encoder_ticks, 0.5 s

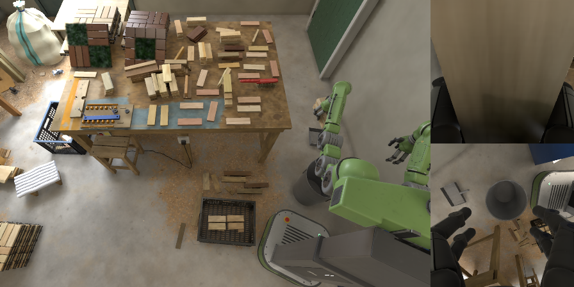R joints -6 6 70 40 111 159 -63, 561 -148 931, -1 0 -100, -100 0 1, 90, tips 18 -53 147, 18 53 147, -18 53 147, -18 -53 147. L joints 7 43 19 47 125 141 64, 661 264 898, 0 0 -100, -58 81 0, 43, tips 19 29 146, 18 -30 146, -18 -31 146, -18 29 146. Torso joints 667. Base. Camera -358 530 2091, 41 18 -89, 43 -90 2
1982,2117,2849,2504,3310,3852,1327,90,18,-53,147,18,53,147,-18,53,147,-18,-53,147,2122,2537,2269,2588,3470,3658,2776,43,19,29,146,18,-30,146,-18,-31,146,-18,29,146,667,0,0,2048

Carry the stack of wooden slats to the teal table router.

1982,2115,2852,2505,3309,3852,1326,90,18,-53,147,18,53,147,-18,53,147,-18,-53,147,2122,2535,2273,2589,3467,3662,2772,29,19,2,135,18,6,131,-18,7,131,-18,-6,131,667,-17,-6,2062
